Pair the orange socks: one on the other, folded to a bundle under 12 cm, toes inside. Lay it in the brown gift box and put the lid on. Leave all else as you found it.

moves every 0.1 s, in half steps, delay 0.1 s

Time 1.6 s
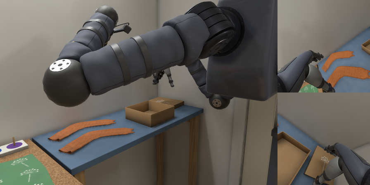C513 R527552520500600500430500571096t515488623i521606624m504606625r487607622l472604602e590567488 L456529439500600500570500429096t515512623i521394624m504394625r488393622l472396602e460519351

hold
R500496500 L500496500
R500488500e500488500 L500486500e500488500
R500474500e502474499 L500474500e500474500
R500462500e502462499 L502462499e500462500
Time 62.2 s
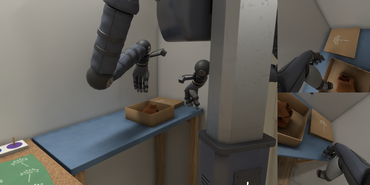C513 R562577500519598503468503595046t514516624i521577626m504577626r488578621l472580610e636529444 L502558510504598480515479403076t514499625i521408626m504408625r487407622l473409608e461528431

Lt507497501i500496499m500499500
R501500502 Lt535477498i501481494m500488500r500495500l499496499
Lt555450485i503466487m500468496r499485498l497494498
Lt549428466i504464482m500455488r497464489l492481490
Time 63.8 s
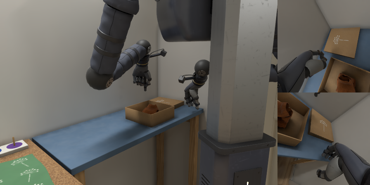C513 R562577501519598503468503595046t514516624i521577626m504577626r488578621l472580610e636529444 L502558510504598480515480403000t533419595i529390621m505460565r490463559l478464558e461528431

Rt507503501i500506500m500501500 Lt500503500m500500499
Rt532519497i501519499m500514502r499506501l500501499
Rt551541484i503545488m500540499r498525500l498507498 Ll500500499
Rt546559467i505551479m500559488r497547491l492525491
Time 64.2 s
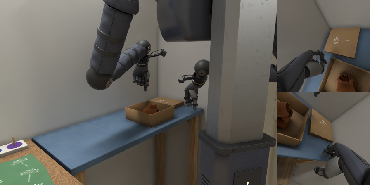C513 R562577501519598503468503595048t546533622i522599624m504594628r487586623l472581609e636529444 L502558510504598480515480403000t533422595i529390622m505460564r490463559l478463555e461528431

Rt516566456i504540477m500556477r496551483l490536482
Rt489552462i502520486m500535479r497535483
Rt483528480i501509492r499516489l496515489
Rt491508495i501506494m500506494r499508493l498508493
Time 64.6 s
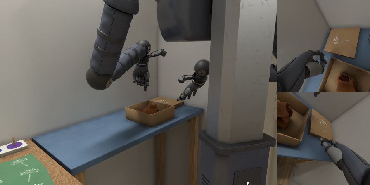C513 R562577501519598503468503595029t560601576i526639602m504651605r483638605l462617591e636529444 L502558510504598480515480403000t533422595i529390622m505460564r490463559l478463555e461528431

Rt495502500r499506493l498506494
R484504513
R462512531r500504495l499502497
R443518547t500501500r500503496l500501498
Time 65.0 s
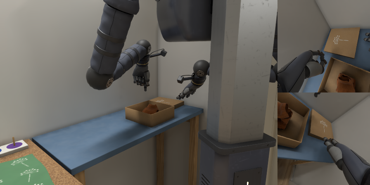C513 R559578504519598503468503595030t555603575i527643597m504653602r482642601l460622587e631531446 L503558509503598480515480403000t533422595i529390622m505460564r490463559l478463555e461528431

R436520555t501501499
R445520546r500502497
R463522533t501500499e460502527
R481524516t499500500r500503497
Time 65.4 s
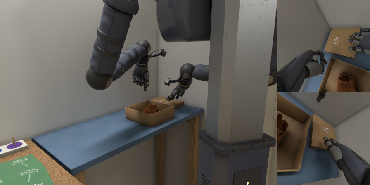C513 R547583514519598503468504595029t556604574i527643597m504653602r483642601l461621588e619533453 L502558510504598480515480403000t533422595i529390622m505460564r490463559l478463555e461528431

R494526505r500503496
R507520492
R519508481m501500499r500502497
R527504473t501500500m501500500r500500499
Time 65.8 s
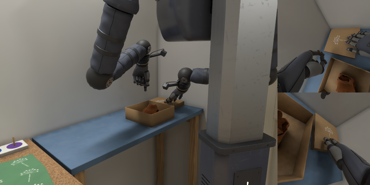C513 R548587513519598504468503595030t555604575i527644596m504655600r483645597l461621588e620533452 L502558510504598480515480403000t533422595i529390622m505460564r490463559l478463555e461527431

R528502472m501498502
R523498479 L507502519
R512492492m500497503 L519506546
R503488501 L531508574
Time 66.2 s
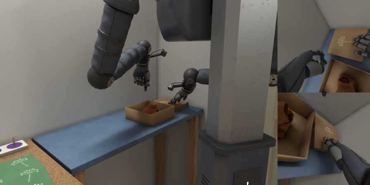C513 R552586508519598504468503595029t556604575i527643597m505653602r483645597l461621588e624532449 L504558514504598480515479403000t533422595i529390622m505460564r490463559l478463555e464527435

R499484503m500500501 L539510593
R500482500m500501500 L542512600
R503480496 L542514600501500502500
R524488481m500501499 L529526578
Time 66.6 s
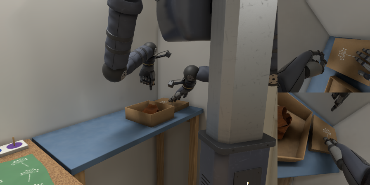C513 R553582509519598503468503595029t556604575i527643597m505654602r483645597l461621588e625532449 L513561535503598479515478403000t533422595i529390622m505460564r490463559l478463555e476522452

R551500458m500502498 L508542546
R558506447e564482467 L492548520
R550504454 L488542508
R532504470 L493528504
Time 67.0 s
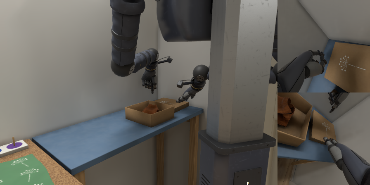C513 R563583499519598503468503595030t556604575i527643597m505654601r483645597l461621588e637529442 L513570542503598479515479403000t533422595i529390622m505460564r490463559l478463555e480520456

L496514502
R502502499499500498500
hold
hold
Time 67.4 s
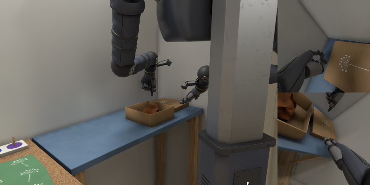C513 R565583498519598503468503595030t556604575i527643597m505654601r483645597l461621588e638528441 L513572542503598479515479403000t533422595i529390622m505460564r490463559l478463555e480521455

R499510498 L502516499
R496528497500502500500 L502544499
R491534500 L506554495500502500500
R488528506 L511540490
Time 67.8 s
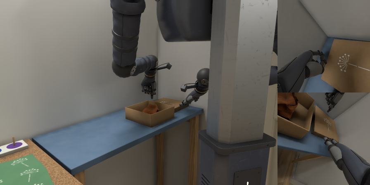C513 R564588497519598503469504595030t556604575i527643597m505654601r483645597l461621588e636529440 L514580541503598479514479403000t533422595i529390622m505460564r490463559l478463555e481522454

R483516511 L511522487
R484506513 L513508486
R489500510 L512502489
Rm500499500 L508500494i501501500
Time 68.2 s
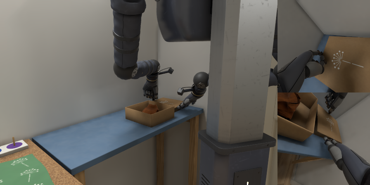C513 R561590499520598503469504595029t556604575i525642599m504654602r483645597l461621588e633531442 L516583539503598480514480403000t533422595i527387620m505460564r490463559l478463555e483523453

R497484504i502502497m501500499 L505486497i502503501e492496502
R499462503i502503497 L504462498i502505502
R499440503m500503496 L502440499i502506502
R498426501i503504496m500503496 L501428497i502507502
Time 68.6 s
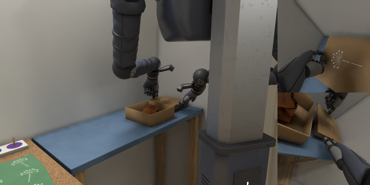C513 R561583500519598503469504595027t556604575i525641600m504651605r483645597l461621588e634530442 L516575539503598480515480403000t533422595i528386620m505460564r490463559l478463555e481522453

R491422491e500498513 L498424487i502507503
R482424478500500500500i503505493e491504509 L489426474i503507502
R469444457i504506492 L476448454497504499500i503507503
R455472433500502500500i504506493 L463476433i502508503
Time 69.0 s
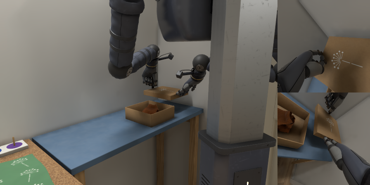C513 R558569495519598502470504595026t556604575i525640600m504651605r483645597l461621587e632531442 L513561534502598480514480403000t533422595i528388620m505460564r490463559l478463555e475523451

R448490421i504507492 L457494421499506498500
R446494417500502500500i504507492 L457498416i502508503
R445496420500502500500i504507491 L458500418497506499500i502508502
R445498420500502500500i504507491e450512460 L458502418e442504431
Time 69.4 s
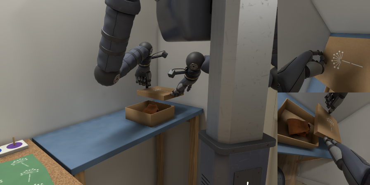C513 R547568477520598502472504596027t556604575i526642599m504651605r483645597l461621587e622535433 L502560518502598481513481403000t533422595i528388621m505460564r490463559l478463555e464527436

R445498420500502500500e451510462 L458502418497506499500i503509503
R445496420i504507491 L458502418497506499500
R447498424500502500500i504507490 L461502419497506499500i503509503
R453498430 L464502426497506499500i503510503
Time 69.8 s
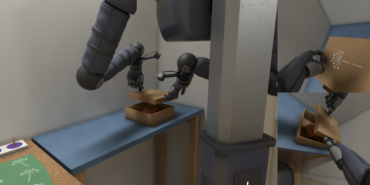C513 R536568460520598501475504597027t556604575i526642598m504651605r483645597l461621587e611536423 L492560501502598480511480403000t533422595i529388621m505460564r490463559l478463555e452526421

R466496452501500502500i505508490 L477500447497506499500
R484496481i505506492 L493500474
Ri505506492 Li503510503
Ri505507490
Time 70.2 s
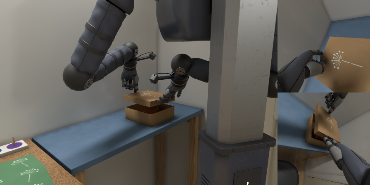C513 R532568453520598502475503597027t556604575i526642598m504651605r483645597l461622587e607536419 L488560495502598480510480402000t533422595i529389621m505460564r490463559l478463555e447524414

Li502510503
Li502511503
Ri505508490
hold
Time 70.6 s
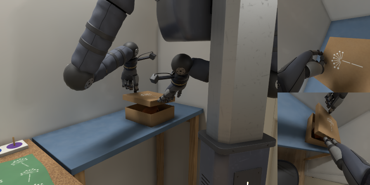C513 R532568453520598502475503597028t556604575i526643597m504651605r483645597l461622587e607536419 L488560495502598480510480403000t533422595i528390621m505460564r490463559l478463555e447524414

hold
hold
Ri505507489
R495500503501498497500i505507490 L505510493500504496500i503511504
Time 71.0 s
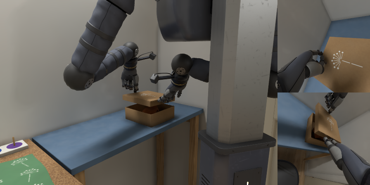C513 R532568453519598501475503597028t556604575i526643597m504651605r483645597l461622587e607536419 L488560495501598480510480403000t533422595i528390621m505460564r490463559l478463555e447524414

R491508500503498485500 L500530491502504483500
R488514499506498477500 L495546489503504476500
R489520501505498484500i505507489 L496544488502504483500
R495520503i505507490 L503534489502504490500
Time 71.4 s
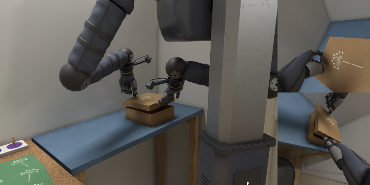C513 R531571452531595504476504597028t556604575i526644597m504651605r483645597l461622587e602536419 L487567495513598483508481402000t533422595i528389621m505460564r490463559l478463555e446524408

R503512501i505506491 L512518489i504511503
R509502500500498500500i505505493 L519508488
R510498506i505506490 L521502494
R508500512i506508488e512502514 L520502499i503511503
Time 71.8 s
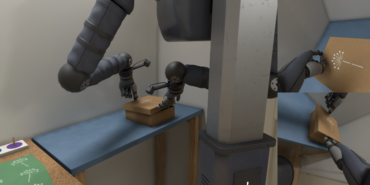C513 R533573451532595504476504597028t556604575i526642599m504651605r483645597l461622587e604536419 L489569494514598483508482402000t533422595i529390621m505460564r490463559l478463555e447524406

R505506509500498504500i505506490 L516504501499504503500
R502510508500500509500i506508487 L514506497499504507500i503512503
R503514505500500509500l499502498 L515506494497504508500
R502516504500498509500i506509486 L515506494497504508500
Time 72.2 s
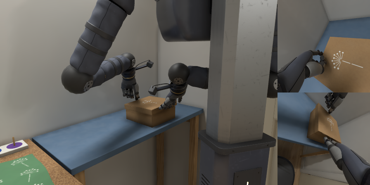C513 R534576452528596504476503597028t556604575i527643598m504651605r483645597l461622586e607536420 L490570495510598483509482402000t533422595i529390621m505460564r490463559l478463555e449526408

R500516504500498509500 L512510494498504505500
R498518505501498506500l500501499 L510514493497506504500
R498520505i505505491 L508520494
R496518506i505508486l500499501 L508522494500504500500
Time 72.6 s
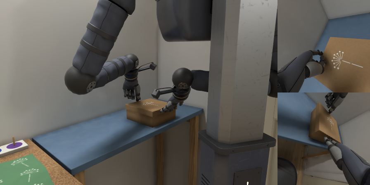C513 R535580452524597504475502597028t556604575i527643598m504651605r483645597l460624584e610536420 L491573495506598483509482402000t533422595i529390621m505460564r490463559l478463555e450526409

Ri505505490
Ri505508485 L508506494
Ri505505490
Ri505507486 Li502512504
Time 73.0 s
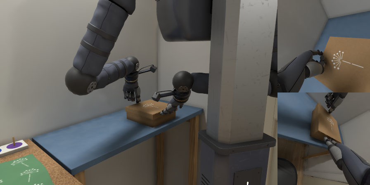C513 R535582452524597504475502597028t556604575i526644597m504651605r483645597l460623585e610536420 L491574495505599484509483402000t533422595i529390621m505460564r490463559l478463555e451527408

R496498506i506506488
Ri506506488
Ri506507489
Ri505507490
Ri505508491
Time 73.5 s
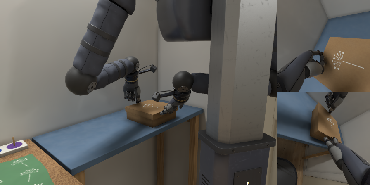C513 R535582452524597504475502597027t556604575i527642593m504651605r483645597l460623585e610536420 L491574495506599484509483402000t533422595i529390622m505460564r490463559l478463555e451527408

R506496495i505508492 L497504504
R519496481 L482504518
R526492476 L474494524i502509502
R526484476i500501500 L474476524i500501500
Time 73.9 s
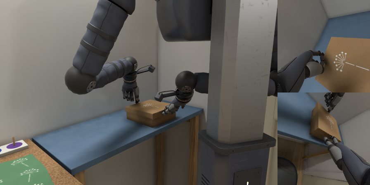C513 R538581449523597505475501597031t556604575i532650586m504651605r483645597l460623585e614535418 L488574498506598483508482402000t533422595i531401625m505460564r490463559l478463555e449526410

R518464482i496497506e515496494 L483446515i498492498
R509442491i496496507e504498498 L494416505i498490497
R504434495i497497505e495500496 L509404491i498492497
R505436493i498497505 L527408475
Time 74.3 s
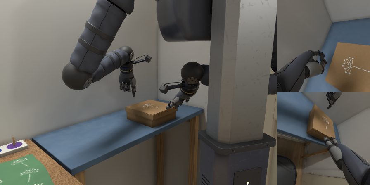C513 R541570446523597505475502597030t556604575i528646592m504651605r483645597l460623585e616534416 L486558499506598483507483402000t533422595i529392622m505460564r490463559l478463555e446523415

R507448492i499497505e496496479 L536426466
R508460494e498492465 L535442467
R506476495e498494470 L524466476
L511488490
